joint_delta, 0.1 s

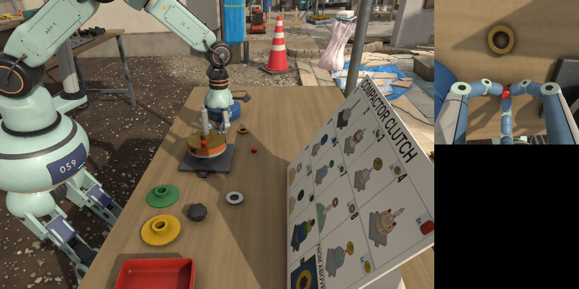R joints -30 40 85 -12 49 139, 467 266 10, -1 -9 -100, -18 -98 9, 12, tips 0 -15 132, 11 7 132, -12 6 132. Torso joints 216. Base. Camera 838 -500 480, -38 76 -52, 91 41 -6

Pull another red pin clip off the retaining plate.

R502510501501488507488t500501499i498499499m504499498
